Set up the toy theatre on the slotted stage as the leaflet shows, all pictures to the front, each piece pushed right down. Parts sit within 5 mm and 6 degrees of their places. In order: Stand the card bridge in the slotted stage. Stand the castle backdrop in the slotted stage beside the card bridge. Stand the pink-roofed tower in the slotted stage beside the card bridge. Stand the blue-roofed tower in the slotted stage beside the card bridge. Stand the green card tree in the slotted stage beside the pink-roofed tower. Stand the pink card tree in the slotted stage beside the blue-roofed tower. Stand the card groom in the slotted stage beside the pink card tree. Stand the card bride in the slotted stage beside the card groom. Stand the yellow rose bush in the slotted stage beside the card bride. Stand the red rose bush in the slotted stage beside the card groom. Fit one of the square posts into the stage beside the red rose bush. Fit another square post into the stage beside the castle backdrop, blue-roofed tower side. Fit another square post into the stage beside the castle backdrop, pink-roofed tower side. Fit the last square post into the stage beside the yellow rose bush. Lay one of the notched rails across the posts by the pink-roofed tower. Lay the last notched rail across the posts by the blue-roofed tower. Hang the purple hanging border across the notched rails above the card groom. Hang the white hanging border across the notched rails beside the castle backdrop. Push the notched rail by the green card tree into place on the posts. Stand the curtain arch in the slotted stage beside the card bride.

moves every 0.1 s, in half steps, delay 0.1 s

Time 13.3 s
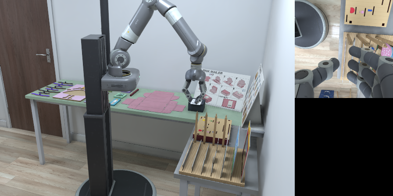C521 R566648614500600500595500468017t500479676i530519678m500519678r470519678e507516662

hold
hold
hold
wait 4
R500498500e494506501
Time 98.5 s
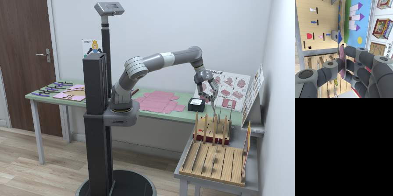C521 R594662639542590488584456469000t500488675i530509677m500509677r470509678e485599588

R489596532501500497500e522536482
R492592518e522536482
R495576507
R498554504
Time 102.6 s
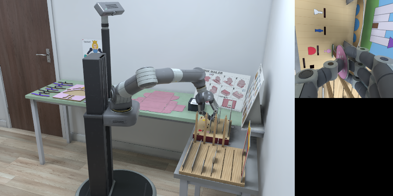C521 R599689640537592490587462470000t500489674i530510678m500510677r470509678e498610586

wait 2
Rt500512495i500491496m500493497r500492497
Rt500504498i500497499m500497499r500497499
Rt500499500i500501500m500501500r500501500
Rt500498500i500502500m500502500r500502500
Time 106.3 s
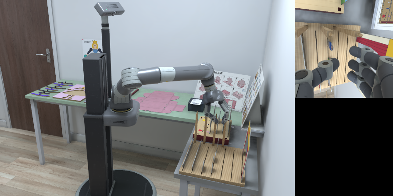C521 R599677591533594488588465469018t500478675i530519678m500519678r470520678e479612578

R498594501e504542479
R498572501e505532485
R500546500e504522491
R501520502
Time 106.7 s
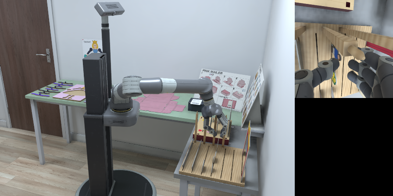C521 R599693591534593488588464469018t500478675i530519678m500519678r470520678e481619574

R498506501
hold
hold
R502510499
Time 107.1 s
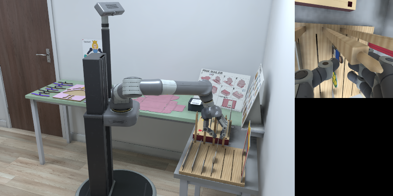C521 R599694591534593488588464469018t500478675i530519678m500519678r470520678e480619574

R502524499
R500536500
R498542501
R498538501
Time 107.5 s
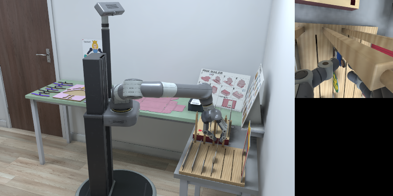C521 R599702591533593488588465469018t500478675i530519678m500519678r470520678e481622573

R500526500e503518494
R500512500
hold
hold
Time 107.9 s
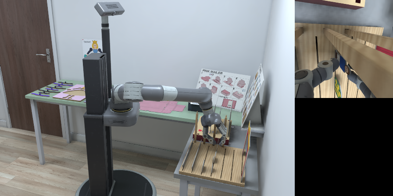C521 R599704591534593488588464469018t500478675i530519678m500519678r470520678e482624572

Rt500511500i500494501m500493500r500493500
Rt500513498r500488496
Rt500513497i500493499m500493499
Ri500495499m500494499r500489496
Rt500508497m500492498r500490495
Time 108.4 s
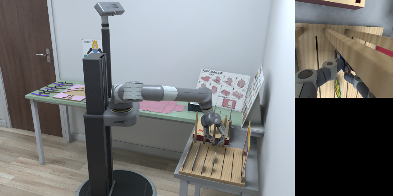C521 R599704591534593488588464469000t500490674i530512678m500514678r470507675e482624572

Rt500510496m500491498
Rt500512496m500490497
Rt500513496m500488495
R500500500m500488495
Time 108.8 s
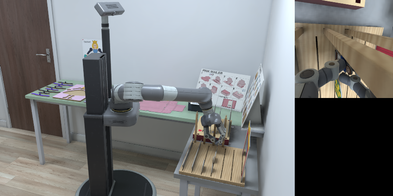C521 R599704591533594488588465469000t500493674i530511678m500514679r470500671e482624572

Rt500512495m500488495
hold
hold
R502482499
R502460499
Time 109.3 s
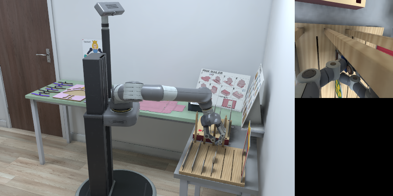C521 R599703591533594488588465469000t500494674i530511678m500515679r470500671e482624573

R500430500e490468511
R500410500e490460515
R499400503e491454519
R500396507e493452523
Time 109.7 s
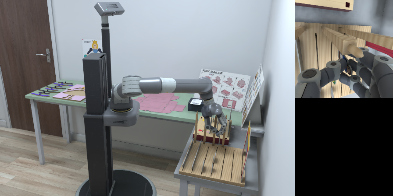C521 R599685591534593488588464469000t500494674i530511678m500515679r470500671e479615576

R500394512e497450527
R501394518e498452529
R500396528e500452532
R498402536e504452535
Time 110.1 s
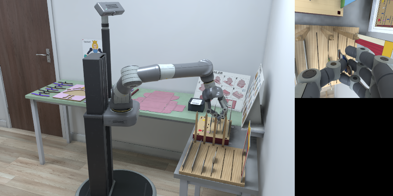C521 R598658597534593488588464469000t500494674i530511678m500515679r470500671e479604582

R498414548e506456534
R499430561499500498500e508462533
R500450574e509468532
R497470585e514474529
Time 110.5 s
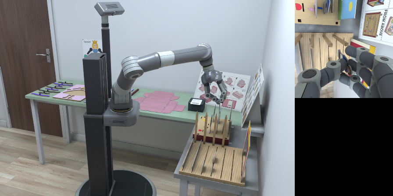C521 R598644611535593488588463469000t500495674i530511678m500515679r470500671e480595590

R497490597499500498500e519482524
R495508603e521488520
R495526603501500497500e526494517
R496540600e531498514
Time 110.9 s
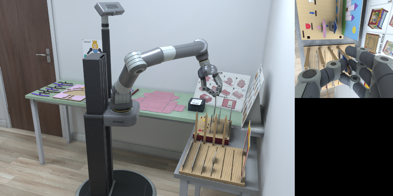C521 R597647634536592487587462469000t500495674i530511678m500515679r470500671e485592595

R495552591499500498500e538504513
R497564583
R498576571
R496584560e542524501
